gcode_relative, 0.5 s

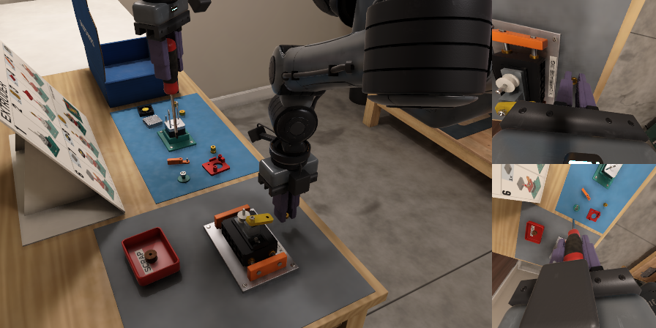R 454 -180 271, -1 1 -100, -79 -61 0, 30. L 322 32 38, 0 0 -100, -100 -1 0, 12. Base. Camera 657 525 595, -36 -71 -60, -89 45 0

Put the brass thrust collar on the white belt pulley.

T1 G91 G1 X0.0 Y0.0 Z0.0 A0.0 B0.0 C0.0 S0.3
T2 G91 G1 X48.6 Y0.7 Z73.9 A-0.2 B-0.1 C0.0 S0.0
